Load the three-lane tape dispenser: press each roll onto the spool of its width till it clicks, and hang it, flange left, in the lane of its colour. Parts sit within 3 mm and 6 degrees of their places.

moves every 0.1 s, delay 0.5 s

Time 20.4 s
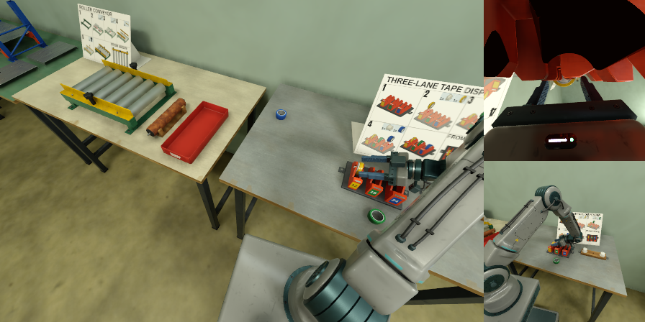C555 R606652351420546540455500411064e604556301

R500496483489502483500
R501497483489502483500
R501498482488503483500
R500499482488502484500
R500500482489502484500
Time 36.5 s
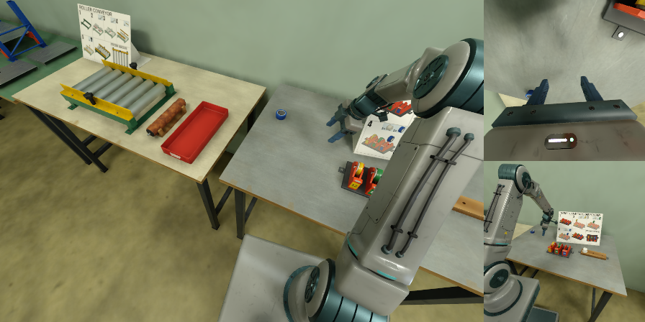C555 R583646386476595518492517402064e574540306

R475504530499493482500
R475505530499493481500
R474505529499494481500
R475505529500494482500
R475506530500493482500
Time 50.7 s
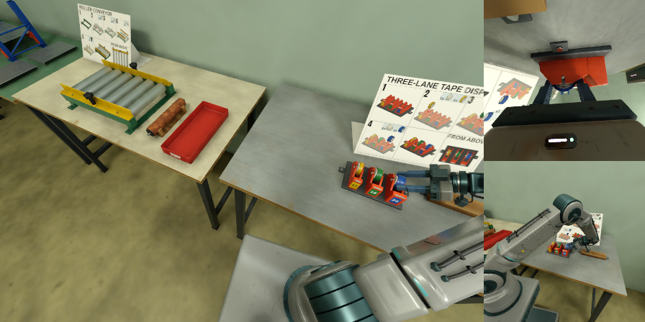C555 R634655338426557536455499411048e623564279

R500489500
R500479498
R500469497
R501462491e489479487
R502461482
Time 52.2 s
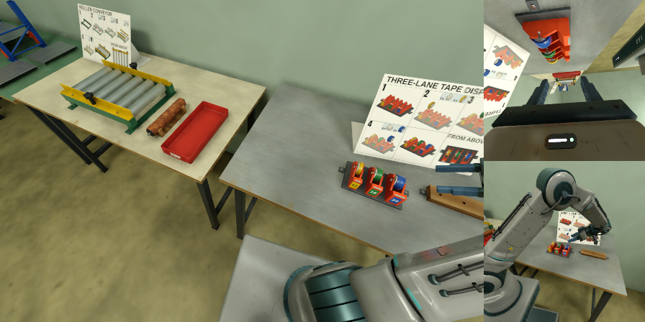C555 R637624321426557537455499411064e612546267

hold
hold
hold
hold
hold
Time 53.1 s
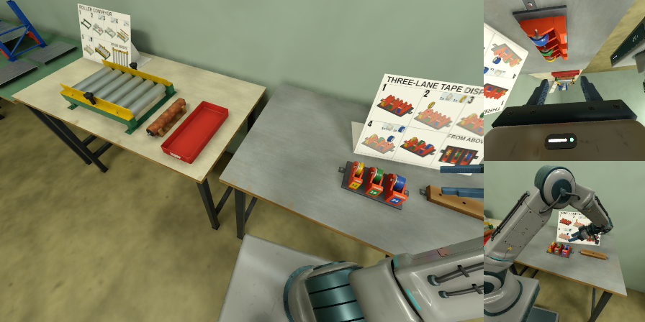C555 R637623320426557536455499411064e611545266

done
